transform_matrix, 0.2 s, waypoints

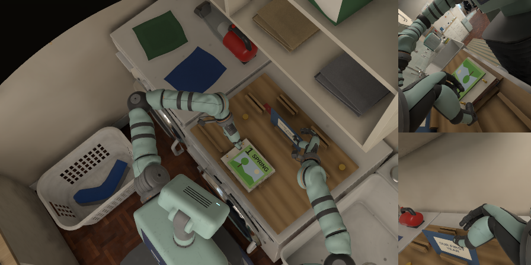R 609 67 1029, 0 84 -54, 100 -2 -2, 22, tips 12 22 105, 18 57 106, 3 57 106. L 431 227 926, -1 0 -100, 0 100 0, 17, tips 14 -19 91, 14 -60 91, 6 -36 62. Base. Camera 144 -268 2485, 13 36 -92, 78 -61 -13
right matrix: 0.024 1.000 0.003 0.609 0.538 -0.016 0.843 0.067 0.843 -0.019 -0.538 1.029; gripper: 0.022; thumb: 0.012 0.022 0.105; index: 0.018 0.057 0.106; middle: 0.003 0.057 0.106
left matrix: -1.000 0.004 -0.006 0.431 0.004 1.000 -0.005 0.227 0.005 -0.005 -1.000 0.926; gripper: 0.017; thumb: 0.014 -0.019 0.091; index: 0.014 -0.060 0.091; middle: 0.006 -0.036 0.062
base: 0.000 0.000 0.000

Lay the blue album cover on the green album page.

right matrix: 0.010 1.000 0.013 0.612 0.527 -0.016 0.849 0.068 0.850 -0.001 -0.528 1.028; thumb: 0.013 0.022 0.105; index: 0.017 0.057 0.106
left matrix: -1.000 0.004 -0.005 0.431 0.004 1.000 -0.005 0.227 0.005 -0.005 -1.000 0.926; thumb: 0.014 -0.018 0.091; index: 0.014 -0.061 0.091
